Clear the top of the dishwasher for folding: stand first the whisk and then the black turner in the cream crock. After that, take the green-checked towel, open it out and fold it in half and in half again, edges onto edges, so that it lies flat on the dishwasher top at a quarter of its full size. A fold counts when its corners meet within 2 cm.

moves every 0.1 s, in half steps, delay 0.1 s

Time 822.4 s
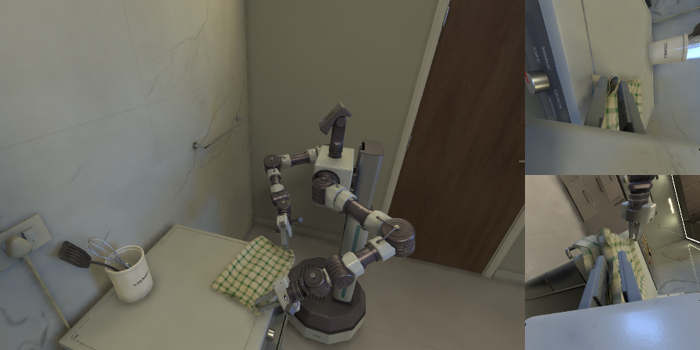C529 R524699444493521403472406482020e517659570 L492701381411546496459427554018e611643401

R506492538503504493500e496476521 L529486500495506495500
R505488532508506488500e496470521 L525482501489512488500
R505484525510510481500e497462513 L520476500484518481500
R506482521512514479500 L518474500481522477500
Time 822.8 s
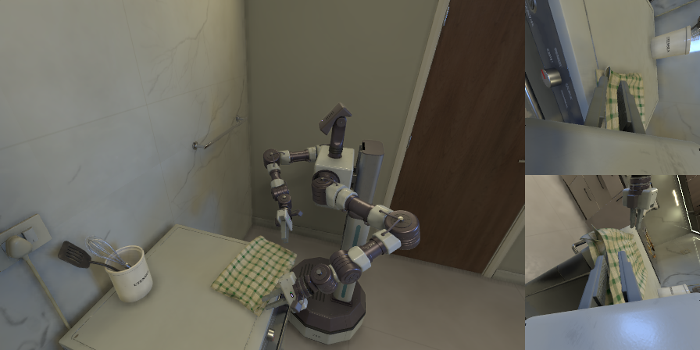C529 R525697451491525404465409479020e516653576 L498698380414552498458433561018e614637403

R508482519514514477500 L518472498481522477500
R506482519516514476500 L520472496481524477500
R506484519516514476500 L520472496481524477500
R508484519514514477500 L520472496479522478500
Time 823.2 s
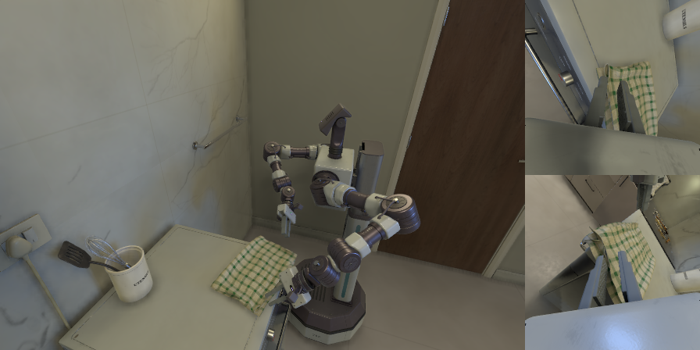C529 R525694456486537408447419475020e516642577 L501692380425566504460449576018e609621404

R508482521514514477500 L520472496479522478500
R508484519512512479500 L516474499484520481500
R505488513511510483500 L514480497489514484500
R506492507506506491500 L510488498492508491500
